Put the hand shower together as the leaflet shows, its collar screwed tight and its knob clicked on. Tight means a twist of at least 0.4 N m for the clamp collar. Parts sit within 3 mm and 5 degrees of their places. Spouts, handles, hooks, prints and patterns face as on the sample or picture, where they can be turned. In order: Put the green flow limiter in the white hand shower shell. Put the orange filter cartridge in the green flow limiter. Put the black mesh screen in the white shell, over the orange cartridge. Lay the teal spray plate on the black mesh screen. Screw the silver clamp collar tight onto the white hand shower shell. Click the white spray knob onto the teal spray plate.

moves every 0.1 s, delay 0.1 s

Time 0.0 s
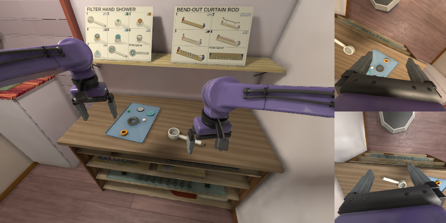C538 R532596320500600500401500488094e605531278 L438582345500600500401500488094e410523266 E493539

hold
B502500504
B508500513
B516500527
L498501502 B524501542
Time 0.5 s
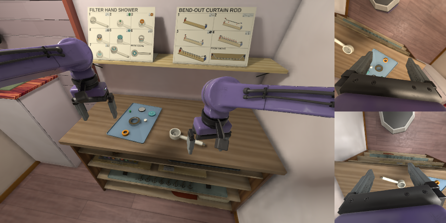C538 R532596320500600501401500488094e604531279 L438581346500600500401500488094e409523268 E493539

R497501504 B531502555
L496502502 B538502565
B543503571
R498500500 B546503577
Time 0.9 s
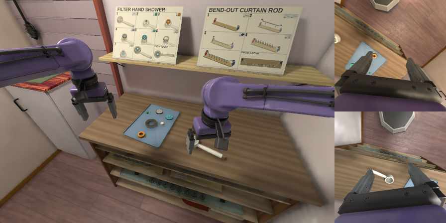C538 R532596320500600500401500488094e606531274 L438582345500600500401500488094e411523266 E493539

B547504582
B548504581
B547504579
B544503573
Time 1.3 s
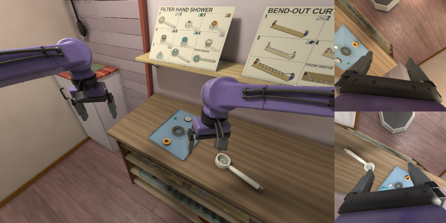C538 R532596320500600500401500488094e606531273 L438582345500600500401500488094e411523266 E493539

B539503566
B534502557
B527502546
R501499498 B519501532
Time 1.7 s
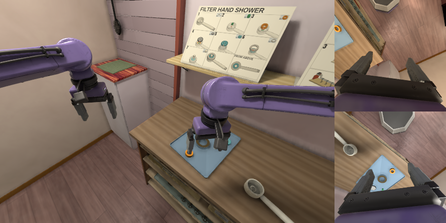C538 R532596320500600500401500488094e605531275 L438582345500600500401500488094e411523265 E493539

B511501519
L502498498 B504501505
R503499497 L504498498 B500501495
B499501485
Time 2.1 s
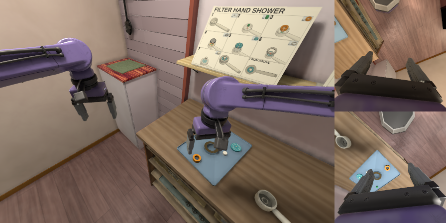C538 R532596320500600500401500488094e604531278 L438582345501600500401501488094e410523266 E493539

B500501476
B500501467
R501501501 L500501502 B500501458
L501500501 B500501450
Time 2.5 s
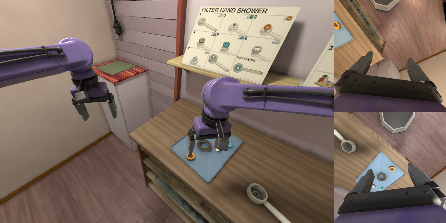C538 R532596320500600500401500488094e604531280 L438582345500600500401500488094e410523265 E493539

B501501443
R502499499 B500501436
L501500500 B500501429
B500501424
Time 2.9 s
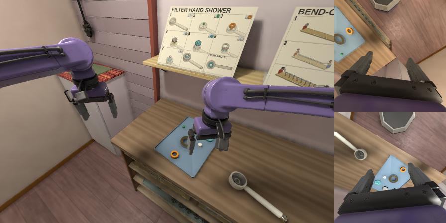C538 R533596320500600500401500488094e603531281 L438582345500600500401500488094e409523264 E493539

B501501420
L501500500 B501501416
B501501413
B500501411
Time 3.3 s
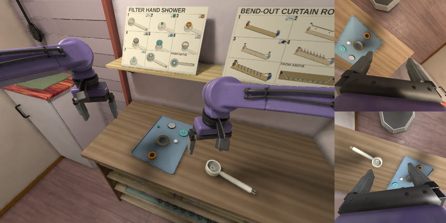C538 R533596320500600500401500488094e603531281 L438582346500600500401500488094e409523264 E493539

B500501410
L501499499 B501501410
B501501412
R500500500 B501501413
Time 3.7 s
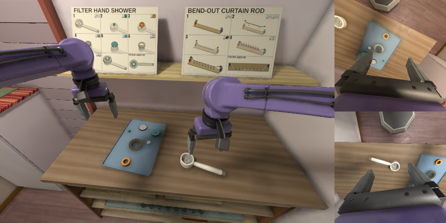C538 R533596320500600500401500488094e603531281 L439582346500600500401500488094e409523264 E493539

B501501416
B501501420
B501501424
B501501429
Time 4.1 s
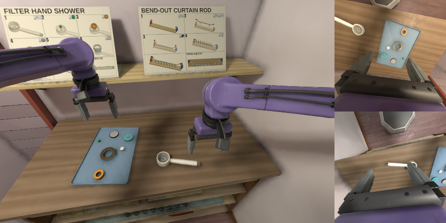C538 R533596320500600500401500488094e605531278 L439582346500600500401500488094e411523267 E493539

L499500499 B501501436
R499500500 B501501442
B501501450
B501501458
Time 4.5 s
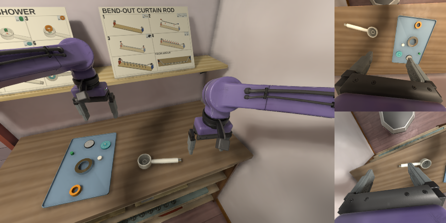C538 R533596320500600500401500488094e604531280 L439582346500600500401500488094e410523265 E493539

R498500500 L498500500 B501501467
B501501476
L498500499 B500501484
L498500499
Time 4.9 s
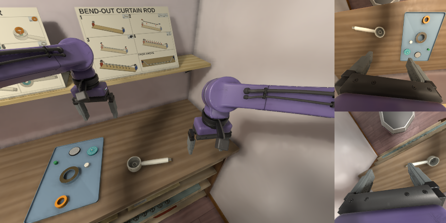C538 R532596320500600500401500488094e604531279 L438582346500600500401500488094e410523266 E493539

hold
hold
L499500500
hold
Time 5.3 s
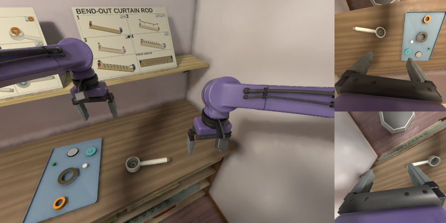C538 R532596320500600500401500488094e605531278 L438582345500600500401500488094e410523266 E493539

hold
hold
hold
B500500500 E502501
E518506
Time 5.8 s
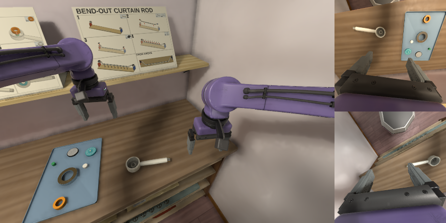C538 R532596320500600500401500488094e605531278 L438582345500600500401500488094e410523266 E493539

E547515
E582525
E611534
E623537
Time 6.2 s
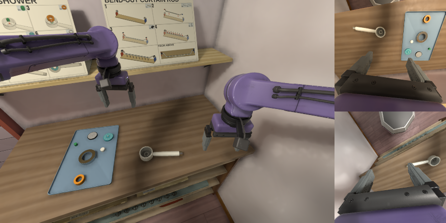C541 R549595313500600500400500507094e612530258 L461581356500600500400500507094e419522284 E504542

E615535
E589527
hold
hold
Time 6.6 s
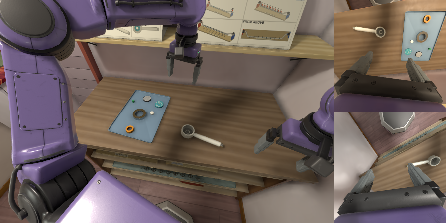C549 R580592285500600500413500550094e612527209 L519578362500600500413500550094e450519316 E530550

hold
hold
hold
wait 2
R500503502501498500460 L495505502500502500460
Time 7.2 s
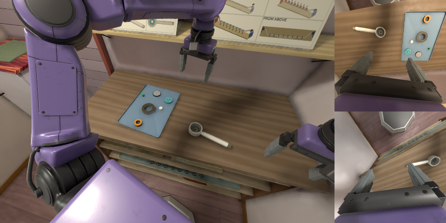C550 R582592281500600500416500554094e611527203 L526578361500600500416500554094e454519319 E533551

R499506506502495500460 L490512506500506500460
R498513512503489501473 L479525513500512500460
R497519518504484501500 L469536519500517500472
R496525523506480502500 L460547524500521500500
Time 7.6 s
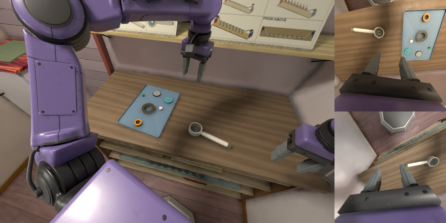C550 R582593283500600502414499551052e611528204 L524581363500600500419500558051e452520320 E533551

R496528526507478501500 L456552526500523500500e462529522
R496530527508477502500 L454555527500525500500
R496530527508476501500 L454555526500525500500
R496530527508476502500e512524520 L454555527500526500500
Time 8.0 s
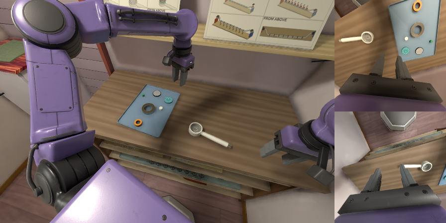C550 R581602290497600507405495530052e615532209 L511596370500600500435501576032e441528326 E533551

R496529527508476501500e511525520 L454555527500525500500
R495529527508476502500 L453555527500526500500
R495528526508476502500 L453555527501525501500
R495527525508476502500 L453555527501526500500
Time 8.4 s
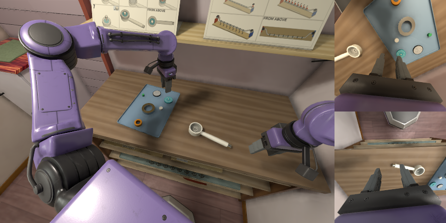C550 R580611298493599514400492504052e618539216 L497613379501600499458501591032e431539331 E533551

R495526524508476502500 L453554527501525500500e477537507
R495525522508476501500 L453553529500526500500e480537506
R494524521507476501500 L453549532500526501500
R494523520507476501500 L454542536501526501500
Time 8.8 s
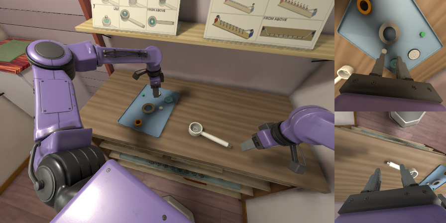C550 R578619306486597519403490477052e620547221 L483630387501600499484501599032e423550334 E533551

R493522520507476502500e504525514 L456533539501526500500
R494520519508476502500e504526512 L459524541501525500500
R493520518508476502500e503525512 L462517541501523500500
R493520517508476502500e502525512 L470512534501519500500
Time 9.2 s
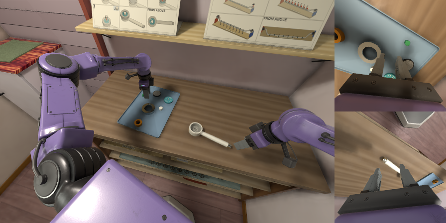C550 R576626312479595521412492452052e621554226 L469642399500600499512501599032e422559335 E533551

R493520517508476502500 L478508526501514500500
R493520517508476502500 L488504515
R493519517508476502500
R494519515507477501500
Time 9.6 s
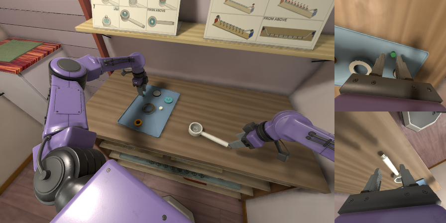C550 R574632318471593523428495431052e622561230 L460646408500600500529500596032e424563337 E533551

R494518513507479501500 L500499500500501500500
R496520509505485501500 L500500500
R497520507
R499515503
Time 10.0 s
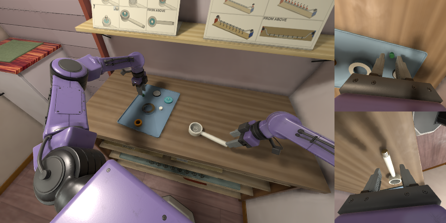C550 R572638322465591522446499416052e621568234 L460645409500600500531500595032e425563337 E533551

hold
hold
hold
R500500500
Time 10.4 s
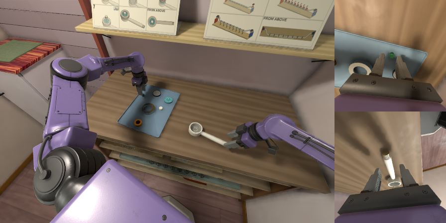C550 R572642323464591522449500414052e620570236 L460646409500600500531500595032e425563337 E533551

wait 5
R499505502e499507503 L501503502
R497509504500499500500 L502507503
R495516506 L503512504
R493519508500498500500 L503515503
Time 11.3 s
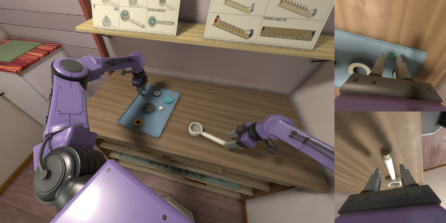C550 R571643324464591522449500414052e620571236 L460646409500600500531500595032e425563338 E533551

R492521507 L502516502
R492521506 L500514501
R492519504 L500510500
R494516503
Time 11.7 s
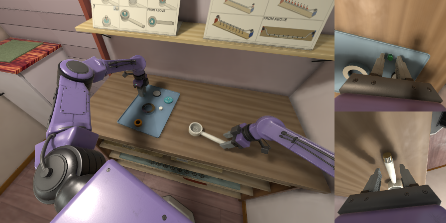C550 R569649326463591521450500413052e618574240 L461651410500600500531500595032e428565339 E533551

R496511502
R498506501 L500500500
hold
R500500500500500500460 L500499500500500500475
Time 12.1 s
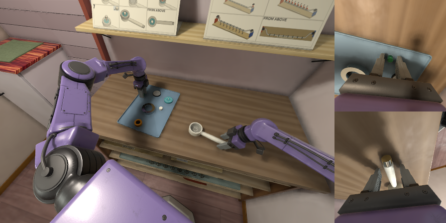C550 R568654327463591521450500413052e617576242 L460652410500600500531500595032e428566339 E533551

R500500500500500500460
R500500500500500500467
hold
L500500500
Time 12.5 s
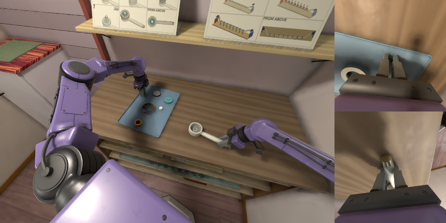C550 R567654327463591521450500413022e617576242 L460652410500600500531500595014e428566339 E533551

hold
hold
R500494500 L500492500
R499488502500501500500 L502485499
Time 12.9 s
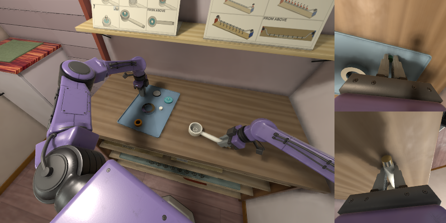C550 R567654327463591521450500413022e617576242 L460652410500600500531500595013e428566339 E533551

R490485512500504500500e495494508 L514476492
R479487523501508500500e488494519 L528474483
R469492535501512500500e478496531 L545479474
R463497542501515500500e471496538 L556487467e508486500
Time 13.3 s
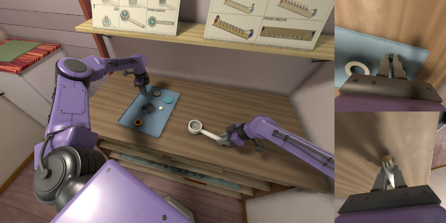C550 R564650331465591523446500416022e614574246 L465646407500600500531500595013e427561338 E533551

R460499545500516500500e465497541 L564493464e515487502
R460501545500516500500e462499539 L567496462e521488504
R467506537501513500500 L568496461e526488505
R475511527501510500500 L568497460e531488505
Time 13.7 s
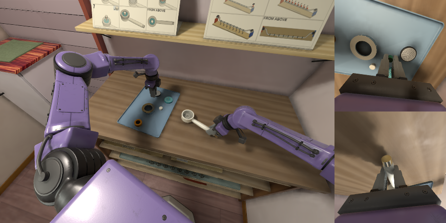C550 R554650342468591527434500424022e606573256 L482643398500600500531500595013e431558338 E533551

R486514515 L568497460e535488504
R494512507 L568498460e538489503
R499508502 L567498461e541490502
R500504500 L563499464e541493501
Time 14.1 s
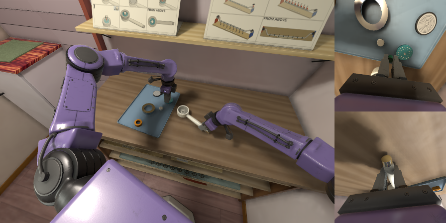C550 R547653349471591530428500430022e599576262 L503642386500600500531500595013e441554340 E533551

L551500470e535496500
L537500479
L521500488
hold
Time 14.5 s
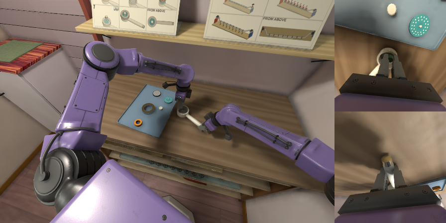C550 R547654350470590531428500431022e599576262 L520642376500600500531500595013e453553341 E533551

hold
hold
hold
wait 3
L500506499
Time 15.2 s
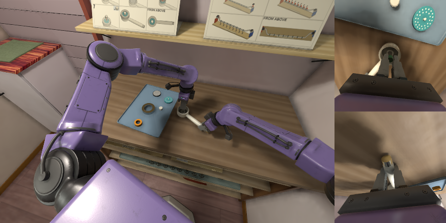C550 R547653350470590531428500431022e599576262 L523642375500600500531500595013e455552341 E533551

L500512499
L500520498
L501523499
L501523500
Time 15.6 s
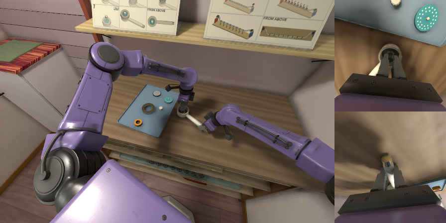C550 R547653350470590531428500431022e599576262 L523646374500600500531500595013e455553341 E533551

L501520500
L500518500
L500517500
L499517500
